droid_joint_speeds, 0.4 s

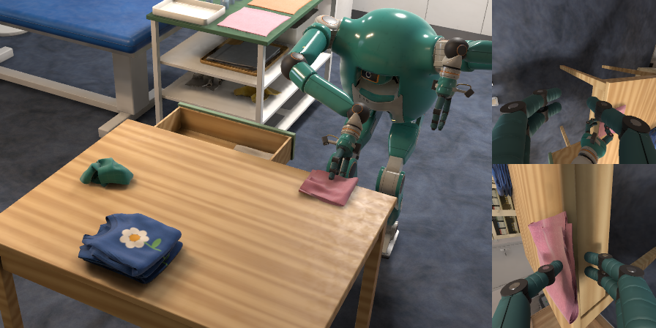R joints 122 30 -87 77 -144 71 90, 730 51 774, 81 0 -58, -58 0 -81, 30, tips 0 -25 146, 12 22 147, -12 22 147. L joints 146 100 -87 122 -84 83 54, 513 292 925, 42 0 -91, 91 -1 42, 35, tips 0 27 146, 12 -26 147, -12 -25 147. Torso joints 271. Base. Camera 2443 573 1978, -75 -36 -55, -45 89 2

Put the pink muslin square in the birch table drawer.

[-0.07, 0.00, -0.11, 0.17, -0.42, 0.09, 0.30, 0.89, 0.000, 0.000, -0.002, 0.000, 0.000, 0.000, 0.000, 0.000, 0.000, 0.00, 0.00, 0.00, 0.00, 0.00, 0.00, 0.00, 0.72, 0.000, 0.000, 0.000, 0.000, 0.000, 0.000, 0.000, 0.000, 0.000, 0.000, 0.000, 0.000, 0.000]
